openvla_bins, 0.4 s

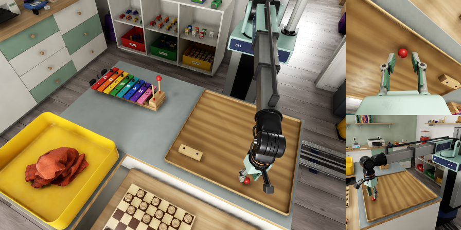R 284 233 803, 0 64 76, -99 9 -8, 41. Camera 812, 0 -65 -76

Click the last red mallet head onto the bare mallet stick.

128 137 139 128 128 128 110
